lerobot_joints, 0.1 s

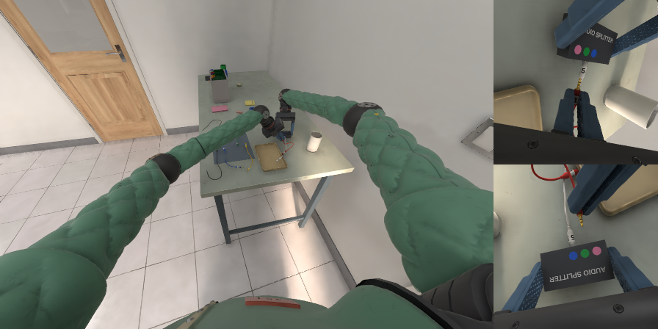R joints 82 27 -99 43 108 -108 25, 935 -349 36, -57 9 -82, 16 99 0, 80. L joints 65 2 -70 67 81 -61 -133, 869 -314 52, 1 -64 -77, -13 -76 63, 7. Torso joints 660. Camera 148 -15 620, 69 -9 -72, -14 -99 0
{"right_j1.pos": 82.0, "right_j2.pos": 27.4, "right_j3.pos": -98.5, "right_j4.pos": 42.8, "right_j5.pos": 108.5, "right_j6.pos": -107.7, "right_j7.pos": 25.2, "right_grip.pos": 72, "left_j1.pos": 65.0, "left_j2.pos": 2.5, "left_j3.pos": -70.4, "left_j4.pos": 67.1, "left_j5.pos": 80.9, "left_j6.pos": -61.2, "left_j7.pos": -133.4, "left_grip.pos": 6, "t1.pos": 660.5}

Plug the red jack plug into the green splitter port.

{"right_j1.pos": 82.0, "right_j2.pos": 27.4, "right_j3.pos": -98.5, "right_j4.pos": 42.7, "right_j5.pos": 108.5, "right_j6.pos": -107.8, "right_j7.pos": 25.2, "right_grip.pos": 63, "left_j1.pos": 64.8, "left_j2.pos": 1.6, "left_j3.pos": -70.7, "left_j4.pos": 64.5, "left_j5.pos": 81.5, "left_j6.pos": -60.1, "left_j7.pos": -135.0, "left_grip.pos": 0, "t1.pos": 659.3}
